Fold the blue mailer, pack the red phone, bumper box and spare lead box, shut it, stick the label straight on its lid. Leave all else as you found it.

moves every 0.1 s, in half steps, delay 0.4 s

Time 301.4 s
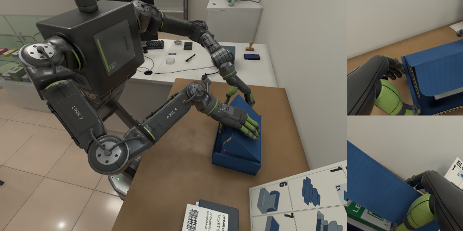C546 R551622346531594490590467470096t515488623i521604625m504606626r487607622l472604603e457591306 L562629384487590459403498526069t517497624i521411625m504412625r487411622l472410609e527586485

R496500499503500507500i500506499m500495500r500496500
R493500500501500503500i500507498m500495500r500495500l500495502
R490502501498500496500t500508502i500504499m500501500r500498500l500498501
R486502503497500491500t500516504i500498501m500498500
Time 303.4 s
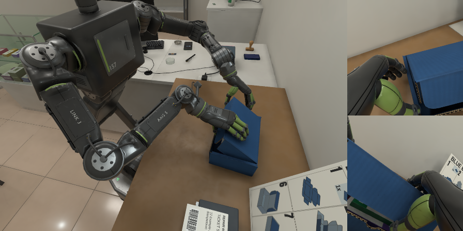C546 R544625348536592487587462469086t515499625i521600626m504599625r487597622l472597606e453595305 L562629384486590459404497526069t517496624i521412625m504412625r487411622l473410609e527586485

R505508496508500517500t503499500i500501500m500498501
R504510498508500517500t503500500i500502499
R501510498508500517500t502500500 Lt494497500
R497510501509500515500
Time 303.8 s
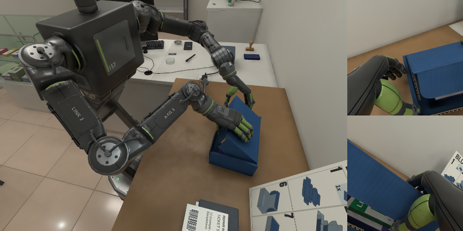C546 R547625347528596489589470465083t513501625i521599626m504598625r488596621l473596606e457593307 L562629384486590459403497526068t517495624i521412625m504412625r487411622l473410609e527586485

R497510501507500514500i500501500m500497500 Lt493497500
R496510499506500516500t499502500r500499500
R496506499506500513500
Rt499503501m500498501
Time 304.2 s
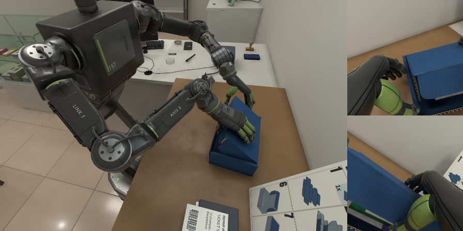C546 R548625347518598493591480464090t515495624i521601625m504599625r487596621l473596606e459590307 L562629384486590459403497526068t516495624i521412625m504412625r487411622l473410609e527586485

Lt493497500
Rt500504501
Rt500506501i500499500r500499500 Lt492497500
R499506497504500505500t500509502i500497501m500495501
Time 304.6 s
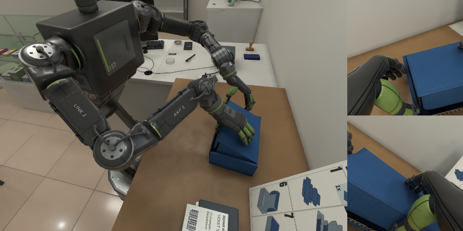C546 R547626347510599496593490464094t515493623i521603625m504600624r487595621l473596606e460589308 L562629384486590459403497526069t516496624i521412625m504412625r487411622l473410609e527586485

R498508499505500510500
R496508499505500515500t500507501i500499500m500496500
R494508501506500516500t500506501m500496501
R492510502507502514500t500509501i500497501m500494501 Lt492497499
R490510501506500513500
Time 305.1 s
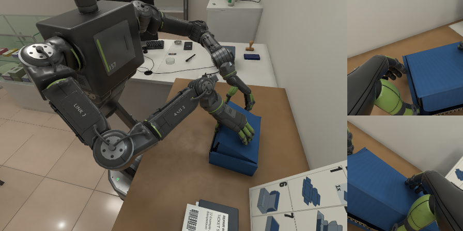C546 R546626348509600497593491464093t515493624i521602625m504600625r487595621l473596606e460589308 L562629384486590459403497526068t516495625i521412625m504412625r487411622l473410609e527586485

R484512502
R475514505502500501500t500506501 Lt492495500
R464518507499502494500t500504501i500498501
R460518507495502490500t500498500m500497500r500505500l500504498
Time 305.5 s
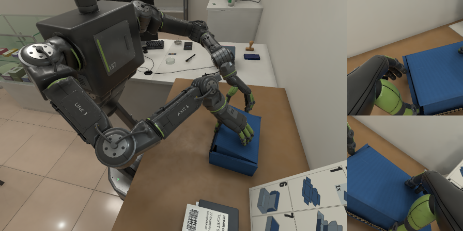C546 R545627348501600500593499463091t515496624i521600626m504602625r487594621l473596606e462588309 L562629384486590459403497526069t515496624i521412625m504412625r487411622l473410609e527586485

R460516510495500490500t499492499i500501499m500501500r500506500l500502499
R501498498500500500500i500505498l500501500 L498498499500500500500
Rt500495499i500506497
Ri500506498l500501500 Lt500499500
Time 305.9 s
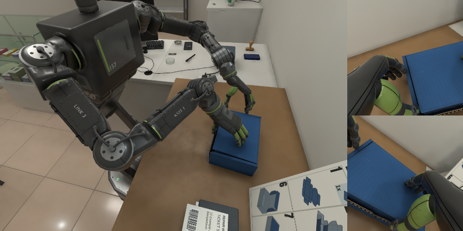C546 R541629349502600500593498463082t516502626i521599626m504599625r487594621l473596606e459590308 L562629384486590459403497526069t515496624i521412625m504412625r487411622l473410609e528586485

Ri500504498l500502499 Lt505502500
Lt506502500
Ri501503499 Lt506503501
Lt505502501
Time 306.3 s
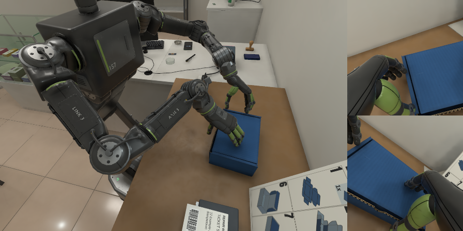C546 R540630349505600498593495463089t515495625i521598626m504600625r487600621l473598606e457591307 L562629383484590459404495526065t508492624i521411625m504412625r487411622l473410609e528586484

L498504499t504502500
L496510499
L493516500
L491520499
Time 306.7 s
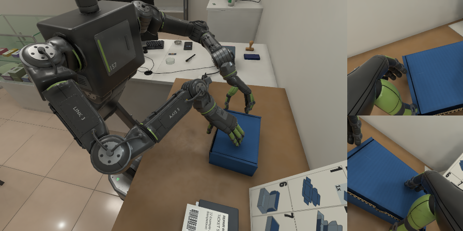C546 R539630349504600498593495463090t515494624i521598627m504600625r487600621l473600605e457591307 L562629384485590459404496526067t513494624i521412625m504412625r487411622l473410609e527586485

L492520497
Lt499500501
L491520496
L491520496t498499501
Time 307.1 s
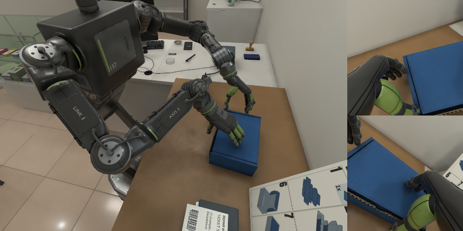C546 R539630349504600498593495463090t515494624i521598627m504600625r487600621l473600605e457591307 L562629384486590459404496526069t517496624i521412625m504412625r487411622l473410609e527586485

hold
R497492498 L492512497t497499500
R497482498 L494498498
R498476496 L496486499t496499500
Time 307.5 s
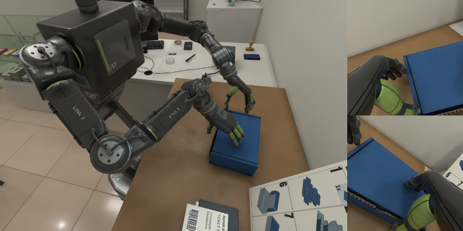C546 R539630349504600498593495463090t515494624i521598627m504600625r487600621l473600605e457591307 L562630384485590458404496526069t518496624i521412625m504412625r487411622l473410609e527586485

R497474498 L497474501
R496472499 L499466504t500500499
R494474498t500503500i500504499m500497500r500497500l500498501 L501464506t501500500i500502500m500502500r501502500l500501500
R483478482497498491500i500501499l500497501 L505470503503508495500t501497500i500504500m500504500r501504500l500503501
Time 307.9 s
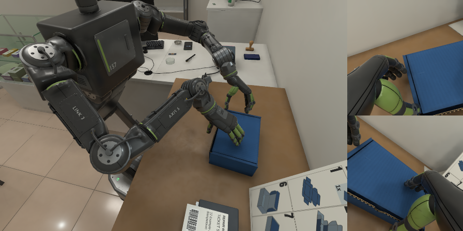C546 R539628349504600499593495463090t515494624i521598627m504600625r487600621l473600605e457591307 L562629384484590459404495526069t516495625i521411625m504412625r487411622l473410609e527586485

R465484458492498476500t500505500i500498499m500495500r500495500l500496502 L507482500508520491500t501496500i500503500m500502500r500506500l500506500
R448490440490498467500t500503500i500498500m500498500e414508441 L508486498510528488500t501500500m500501500r500501500l500504500
R438496431489496466500t500514501i500497501m500495500r500496500l499499500e395506438 L507484497512530486500t500494500i500505500m500505500r500505500l500504500
R433502427488496468500t500505500i500497499m500495500r500495500l499497501e381506444 L508484498512528486500t500496500r500505500l499505500
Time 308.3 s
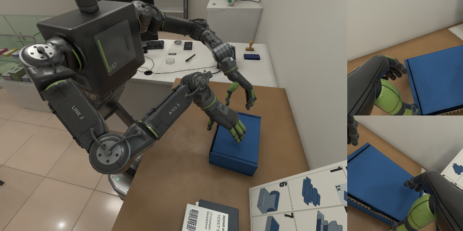C546 R539623349504600498593495463089t515495624i521598626m504599625r487599621l473599605e458589306 L562623385486590459404496526067t514495624i521412625m504412625r487411622l473410609e528584486

R432508425489496469500t499500500i500496500m500499500r500497500l500498501e370502453 L510486499510528488500t500494500i500507500m500507500r500507500
R433512423489496469500t500509500i500496500m500496500r500497500l500498501e367494463 L510488499509528487500t500491500i500505500m500505500r500505500l500504500
R433514420489496469500t500502499i500496499m500495500r500495500l500494502e364486473 L509486501510530485500t500494500i500507500m500507500r500505500l500505500
R432518422489496469500t500501499i500491499r500495500l500493501e368482486 L509488501512530486500t500490500r500505500l500505500
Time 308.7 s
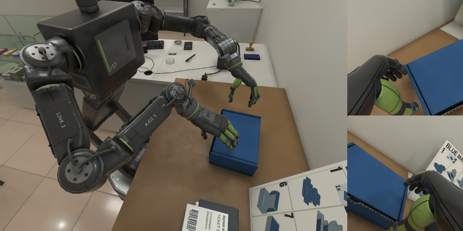C546 R530620337526596492590473466079t515502625i521597626m504594625r487594621l473595607e441590295 L565620385487594468410502543061t515491625i521416625m504416625r488416622l473416609e529581486

R433518423489496469500t500501499i500491499m500495500r500495500l500494501e382474494 L510486499510528488500t500494500i500507500m500507500r500508500l500507500
R434520421489498469500t500504500i500494500m500495500r500495500l500496500e396470501 L509488501510528488500t500491500r500506500
R434520418489498469500t500505500i500494500m500495500r500495500l500496500 L509486501510528488500i500507500m500507500r500506500l500507500
R436520422490496467500t500505500i500495500m500495500r500495500l500496500 L509486501510528488500t500498499i500502499m500502499r500505500
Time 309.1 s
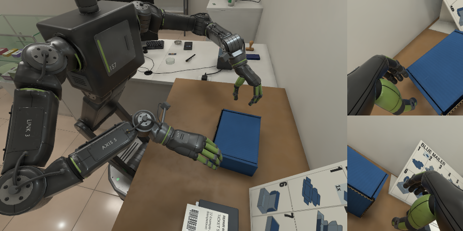C546 R517622320548587485582450472064t515510625i521591626m504589625r487589621l472591609e412589286 L567618385491597479422506562043t515482625i521424625m504424625r488424622l472422609e531577485

R439522429489496466500t500504500i500495500m500495500r500495500l500496500 L507488500510528488500t500493498i500505499m500503499r500506500l500506500
R446518436489496466500t500504500i500495500m500495500r500495500l500496500 L509488501512528486500t500495500i500507500m500507500r500506500l500505500
R452512445489496466500t500504500i500495500m500495500r500495500l500496500 L508488503510528485500t499500500i500499500m501500500r500501500l500501500
R468506465492496476500t500504500m500495500r500496500l500497500 L505490503507520490500t500493498i500502499m500502499r500502500l500502500
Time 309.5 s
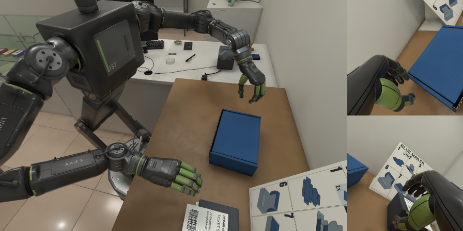C546 R503626302567572480568430478055t515512624i521581625m504583625r487582621l473583609e389582286 L570615386497599488438507578026t515473625i521431625m504431625r488432622l472430609e532574483

R488502490t500500501i500501500m500500501 Lt500497500i500504500m500505500r500504500l500504500
Rt501508499i500496500m500498500 Lt500499501i500508501m500503501
Rt500501500i500499500m500499500 Lt500501502i500502501m500504501
Rt500509498i500495499m500496499 Lt500498501i500503500m500504500
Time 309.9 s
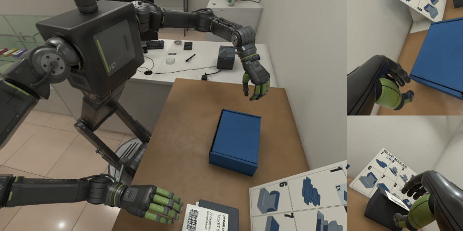C546 R492630287583551477549414486043t515517624i521575625m504576625r488576621l473578609e381581288 L572613386505600497457505590016t515468624i521437625m504437625r488438622l472436609e533572480

Rt500498500i500502500m500499500 Lt501494498i500504499m500503499
Lt500498500i500502500m500502500
R498496506t500496501m500501500
L499498504
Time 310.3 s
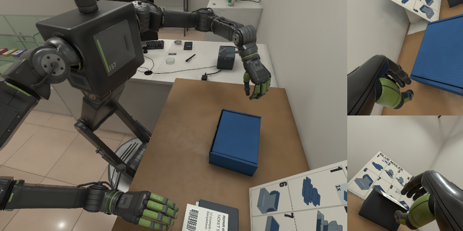C546 R490630285585547478546412488035t515522624i521571625m504574625r488574621l473576609e381581288 L572613386507600498460505591011t515466624i521441626m504439625r488442622l472440609e534572480

hold
hold
hold
R522506495
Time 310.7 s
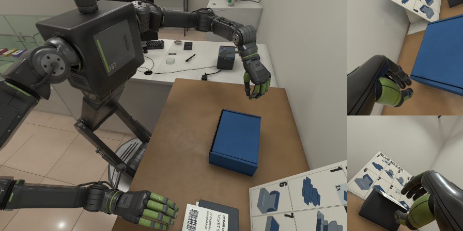C546 R490630286585547478546412488037t515521624i521573625m504572625r488574621l473576609e381581288 L572613386507600498460505591005t515463624i521443625m504443625r488442622l472440609e534572480

R544514488
R544508488498500499500
R532500492
R525496495
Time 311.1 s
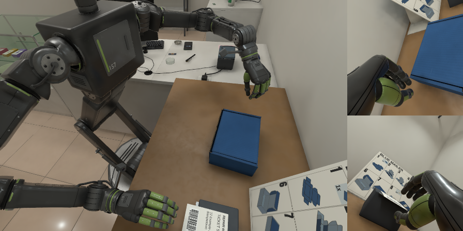C546 R491630286585547478546412488038t515521624i521573625m504573625r488574621l473576609e381581288 L572613386507600498460505591005t515464625i521443625m504443625r488442622l472440609e534572480

R521498497
R514498497
Re508498496
Le502492501
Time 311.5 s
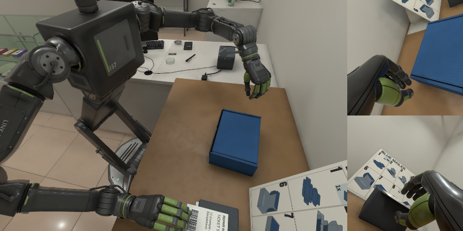C546 R500632283585547478545412488038t515521624i521573625m504573625r488574621l473576609e386587289 L573613386507600498460505591005t515464625i521443625m504443625r488442622l472440609e534572480

Rt500505500i500496500m500495500r500495500l500496500
hold
Rt500505500i500496500m500495500r500495500l500496500
Rt500504500i500496500m500495500r500495500l500496500
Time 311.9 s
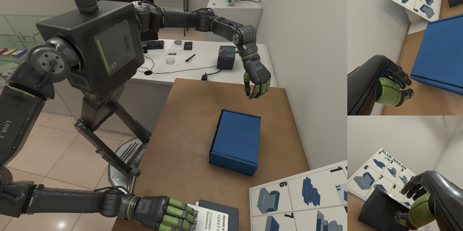C546 R502632282585547477545412488038t515521624i521573625m504573625r488574621l473576609e389589289 L572613386507600498460505591005t515464625i521443625m504443625r488442622l472440609e534572480

Rt500504500i500496500m500495500r500495500l500495500
Rt500504500i500496500m500495500r500495500l500495500
Rt500504500i500496500m500495500r500495500l500495500
Rt500504500i500496500m500495500r500495500l500495500
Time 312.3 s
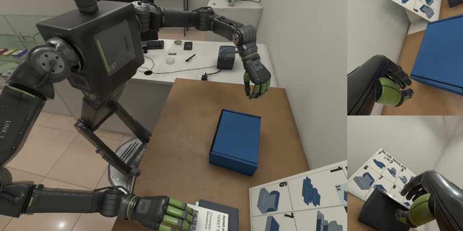C546 R502632282585547477545412488027t515526624i521569625m504567625r488568621l473572609e389588288 L572613386507600498460505591005t515464625i521443625m504443625r488442622l472440609e534571480

Rt500504500i500496500m500495500r500495500l500495500
Rt499504500i500496500m500495500r500495500l500494500
Rt499504500i500496500m500495500r500495500l500494500
Rt500505500i500495500m500495500r500495500l500494500
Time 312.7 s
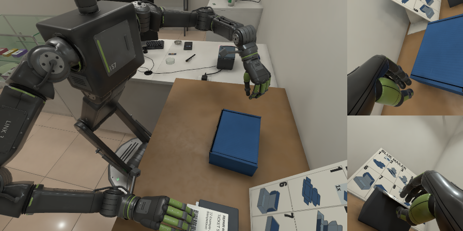C546 R502632282585547477545412488017t515531624i521564625m504561625r488562621l473565609e389588288 L572613386507600498460505591005t515464625i521443625m504443625r488442622l472440609e534571480

Rt500505500i500495500m500495500r500495500l500494500
Rt500505500i500495500m500499500
Rt500500499i500495500
R499498502t500503499i500499500m500498499r500496500l500496500
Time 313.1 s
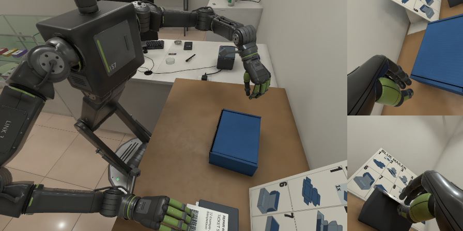C546 R502632282585547477545412488006t515536624i521559625m504554625r488555622l473558610e389588288 L572613386507600498460505591005t515464625i521443625m504443625r488442622l472440609e534571480

Rt501507498i500498499m500496499
Rt501512496i500497498m500495498r500498499
Rt502514496i499496498r501497499
hold
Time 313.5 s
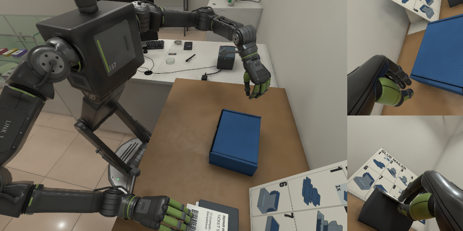C546 R502632282586547477545412488001t515537625i521553626m504553626r487551622l473553610e389588288 L572613386507600498460505591005t515464625i521443625m504443625r488442622l472440609e534571480

Rt501511496r501497498
Rm501494497r501496498
hold
R499498502
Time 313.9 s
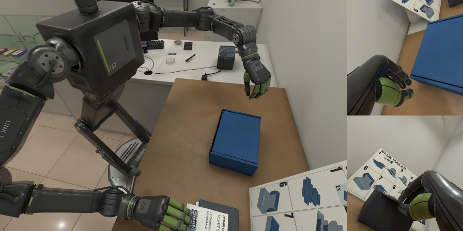C546 R502632282586546477545411489000t515539624i521553625m504553626r487551622l473550610e389588288 L572613386507600498460505591005t515464625i521443625m504443625r488442622l472440609e534571480

R498486503
R495470504
R487440506
R478416507
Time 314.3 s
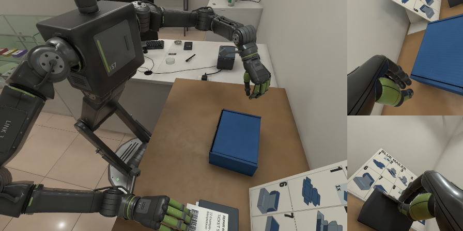C546 R502632282586546477545411489000t515540624i520553625m504553626r488551622l473550610e389588288 L572613386507600498460505591005t515464625i521443625m504443625r488442622l472440609e534571480

R470408509t501509497i500495498m500497499r499500500
R471414515
R508436539
R548460565500504500500
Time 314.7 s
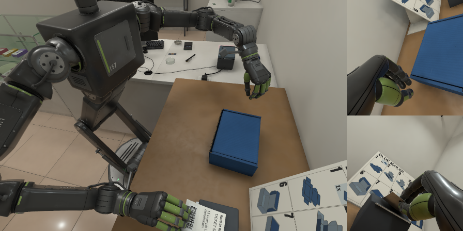C546 R501623283585547477545412488000t515541623i520553625m504551625r488547621l473550610e386584287 L572613386507600498460505591005t515464625i521443625m504443625r488442622l472440609e534571480

R567476577
R569484581500504500500e564570504 L499500502
R566488579498504499500e576570509
R566492582498504499500e583572516
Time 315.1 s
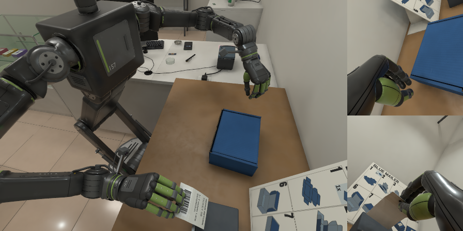C546 R499608289585547477546412488000t515541623i521553625m504551626r487547621l473550610e380573286 L572613386507600498460505591005t515464625i521443625m504443625r488442622l472440609e534571480

R566498579500504500500e587572524
R567498580e592566531
R567500580500502500500e595560538
R567502580500504500500e596554546
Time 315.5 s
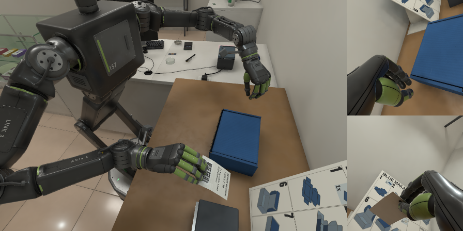C546 R515605306584547474545412487000t515541624i521553625m504551626r487547621l473550610e393587287 L572613386507600498460505591005t515464625i521443625m504443625r488442622l472440609e534571480

R567502577500504500500e593546551
R566502579498504499500e590538559
R566502579t500508497m500496497e589532565
R566502579501504498500e587524569
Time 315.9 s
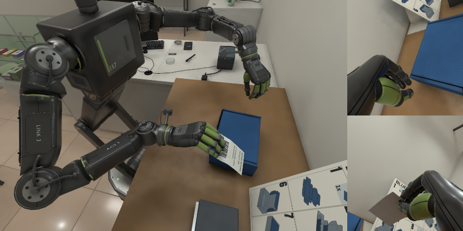C546 R530605324584547472545412485000t515541624i521553625m504551626r487547621l473550610e413602294 L572613386507600498460505591005t515464625i521443625m504443625r488442622l472440609e534571481

R566502579e585518575
R560500573500504500500e574510573
R535498545
R509498515
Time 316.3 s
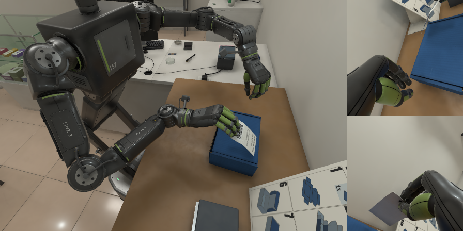C546 R545606341583547470544412485000t515541623i521553625m504551625r487547621l473550610e433611307 L572613387507600498460505591005t515464625i521443625m504443625r488442622l472440609e534571481

hold
hold
hold
hold
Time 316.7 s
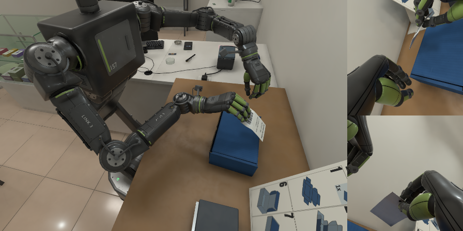C546 R556606354582547467544412484000t515541623i521553625m504551625r487547621l473550610e448614321 L573613387507600497460505591005t515464625i521443625m504443625r488442622l472440609e534571481

R498498499
R498498496
R496498495
hold
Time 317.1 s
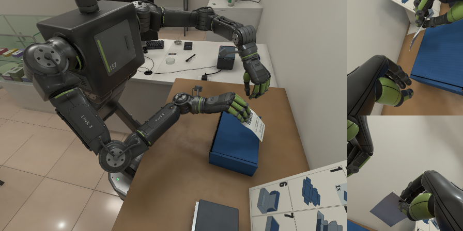C546 R555607353582547468544412483000t515541623i521553625m504551625r487547621l473550610e448614321 L572613387507600498460505591005t515464625i521443625m504443625r488442622l472440609e534571481

hold
hold
R492512502
R486526503
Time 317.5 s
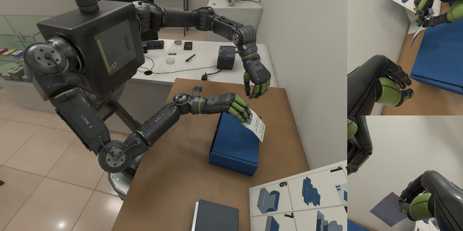C546 R555607353582547468544412483000t515541623i521553625m504551625r487547621l473550610e448614320 L572613387507600498460505591005t515464625i521443625m504443625r488442622l472440609e534571481

R483532503
R484532506
R481532507
R481528507
R482530505e488506500
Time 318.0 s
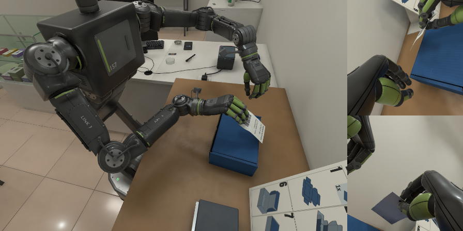C546 R554610353582547468544412483000t515541623i521553625m504551625r487547621l473550610e446615321 L573613387507600498460505591005t515464625i521443625m504443625r488442622l472440609e534571481

R481528504
R480528506
R480526506
R486514503
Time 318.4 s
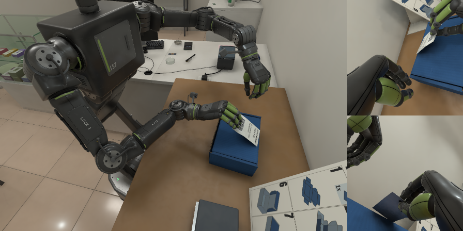C546 R551617355582547468544412483000t515541623i521553625m504551625r487547621l473550610e443618322 L572613387507600498460505591005t515464625i521443625m504443625r488442622l472440609e534571481

hold
R497498501
Rt500507498i500494498m500497499
hold
